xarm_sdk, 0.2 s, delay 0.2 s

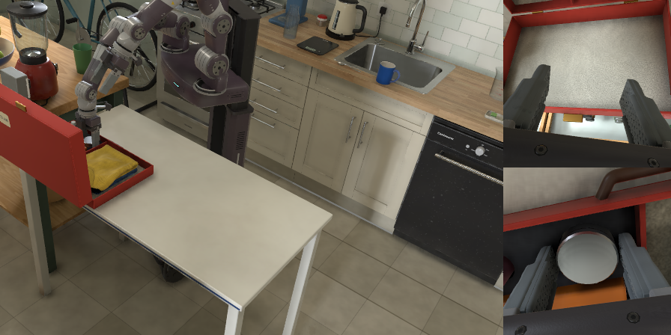R 503 49 833, -1 -1 -100, -43 91 0, 61. L 498 233 1174, 58 5 -81, -9 100 0, 70. Base. Camera 905 1857 2048, -45 -68 -58, -87 47 12
right.set_servo_cartesian([503.0, 49.2, 832.7, -179.8, -0.5, -154.8])
right.set_gripper_position(552)
left.set_servo_cartesian([498.2, 233.0, 1174.5, 180.0, 35.5, -174.8])
left.set_gripper_position(636)
base.move(0.0, 0.0, 0.0)

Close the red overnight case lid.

right.set_servo_cartesian([502.4, 48.7, 849.8, -179.8, -0.5, -154.6])
right.set_gripper_position(548)
left.set_servo_cartesian([498.5, 232.9, 1174.3, 179.9, 35.5, -174.8])
